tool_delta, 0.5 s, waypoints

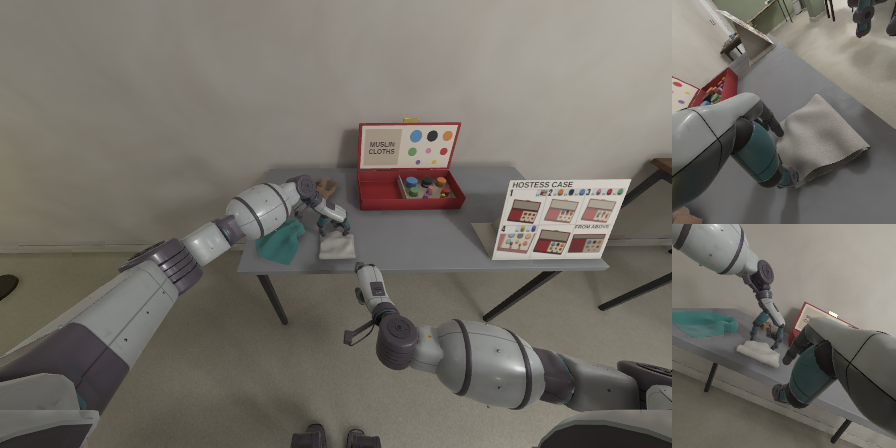R 72 654 346, -17 85 51, 0 -51 86, 24, tips 21 27 153, 22 89 154, 8 54 93. L -6 709 592, 1 100 0, -100 1 -1, 43, tips 22 -14 153, 22 -100 155, 9 -54 93. Base. Head 0 48. Camera 732, 0 74 67, 100 0 0

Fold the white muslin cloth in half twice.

R500501500500500500499t500500500i500500500m500500500 L500494504499500500516t500507499i500485499m500500500 B500500500 E500500
